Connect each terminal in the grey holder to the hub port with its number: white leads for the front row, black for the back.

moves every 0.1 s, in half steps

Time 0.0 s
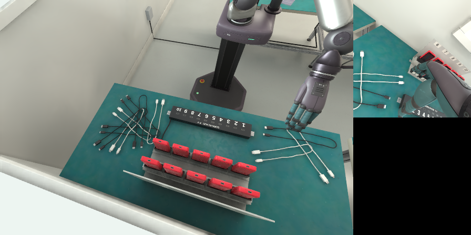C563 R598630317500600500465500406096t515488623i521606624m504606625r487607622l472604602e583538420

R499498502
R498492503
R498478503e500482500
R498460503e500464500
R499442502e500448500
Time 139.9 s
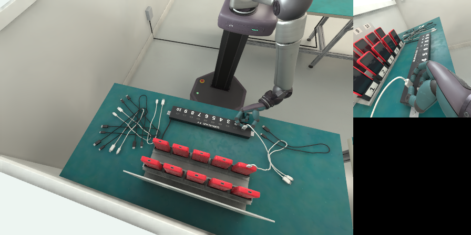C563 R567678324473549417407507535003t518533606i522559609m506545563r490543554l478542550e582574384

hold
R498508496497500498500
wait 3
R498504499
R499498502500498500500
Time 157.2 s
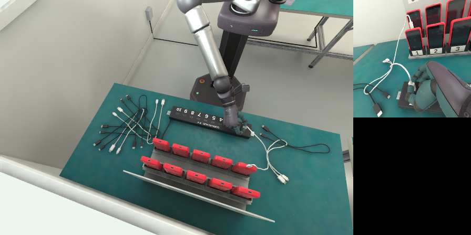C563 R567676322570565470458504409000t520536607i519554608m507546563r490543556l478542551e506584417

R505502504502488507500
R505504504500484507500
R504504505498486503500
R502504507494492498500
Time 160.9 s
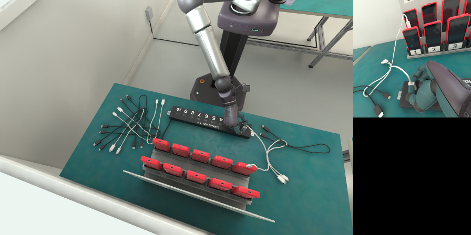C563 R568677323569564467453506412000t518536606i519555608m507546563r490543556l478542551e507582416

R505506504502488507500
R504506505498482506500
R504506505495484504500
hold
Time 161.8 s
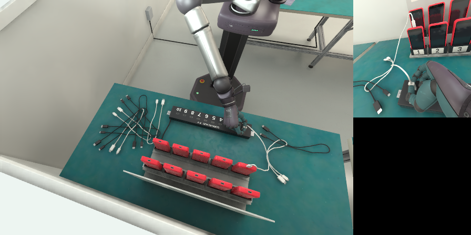C563 R568677323570566473460504408000t519536606i519555608m507546563r490543556l478542551e505585418

R506510505502492507500
R506510505500490507500
R505512506495490504500
R504512508492496497500
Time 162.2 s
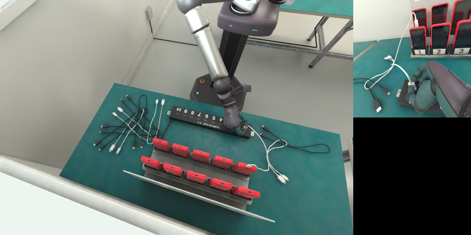C563 R568677323568568475464502407000t519536606i519554608m507546563r490543556l478542551e505585418

R501512508493500492500
R501512508496506489500
R501512508498512489500
R502512507503516490500
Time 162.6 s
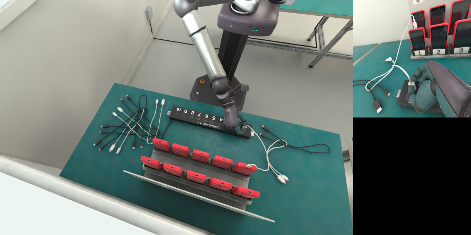C563 R568677323571565471462500407000t519536606i519554608m507546563r490543556l478542551e502590421

R502512507507516490500
R504512505510514493500
R505512504512512497500
R505512504512506501500
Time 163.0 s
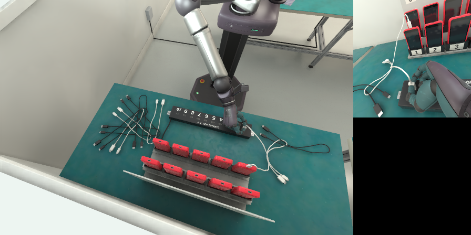C563 R568677323571563468455505411000t518536606i519554608m507546563r490543556l478542551e505586418

R505510504512500504500
R506510505504492505500
R505510506496488505500
hold
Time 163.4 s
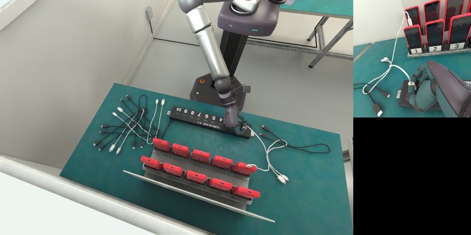C563 R568678323569566471456506410000t518536606i519554608m507546563r490543556l478542550e506584416

R505508506496492502500t499518490
hold
R504508505
hold
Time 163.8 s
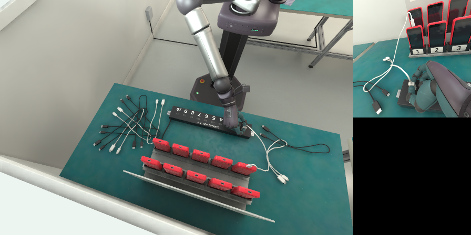C563 R568678323569566471459503409000t518536606i519554608m507546563r490543556l478542550e505585417

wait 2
R504508505
R504510505
hold
R504512505
hold
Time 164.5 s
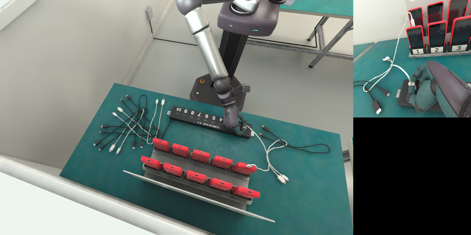C563 R568678323569566471459503409000t518536606i519554608m507546563r490543556l478542550e505586417

hold
hold
R503506502
R502500501498500499500t500514492i503485489
Rt500505498i501494497
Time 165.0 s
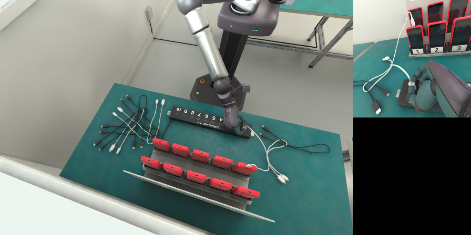C563 R568678323569567471459503409000t518536606i519554608m507546563r490543555l478542550e506585417

Rt500499500i500501500
Rt500497500i500503500
Rt500494500i500506500
Rt500492500i499511500m500499505r500498504l501498504
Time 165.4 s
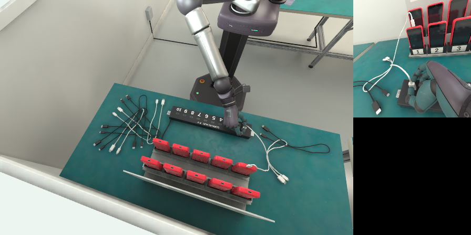C563 R568678323569567471459503409006t518531606i519559608m507546563r490543556l478542550e505585417

Rt500495500i499508500m500499506r500499503l500498504
Rt500499500i499504500m500500506r500498507l500498508
R499500502m499500506r500499504l500499507
R491496506m499499505l500499506
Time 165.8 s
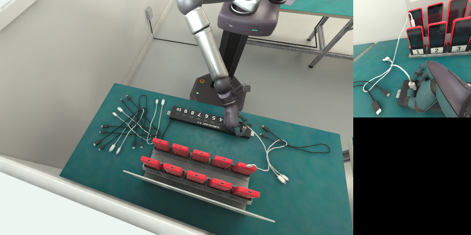C563 R568678323569567471459503409011t518529606i518565608m506545571r490540563l479538558e506585417

R483488513t499494500i499506499m500499504r500500502l500500506
R478470523l499501506
R482448534i499505500r500500502
R496432539r500500502l501500500
